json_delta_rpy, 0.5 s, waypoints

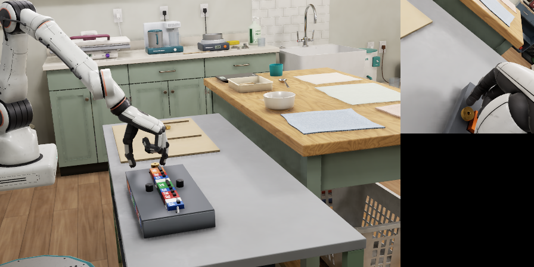R 498 -335 83, -5 0 -100, 100 2 -5, 48, tips 22 19 176, 21 114 178, 9 62 105, -14 57 94, -31 56 84. Base. Camera 339 -1883 605, 20 94 -27, 97 -23 -5

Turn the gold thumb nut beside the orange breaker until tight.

{"arm": {"position": {"x": -5.7, "y": 17.9, "z": -1.5}, "rotation": {"roll": 0.1, "pitch": 0.3, "yaw": 0.1}, "grip": 0.36, "thumb": {"thumb_x": -0.2, "thumb_y": 0.0, "thumb_z": 0.0}, "index": {"index_x": -0.1, "index_y": 0.2, "index_z": 0.0}, "middle": {"middle_x": 0.0, "middle_y": 0.0, "middle_z": 0.1}, "ring": {"ring_x": 0.0, "ring_y": -0.1, "ring_z": -0.6}, "little": {"little_x": 0.2, "little_y": -0.1, "little_z": 0.2}}}
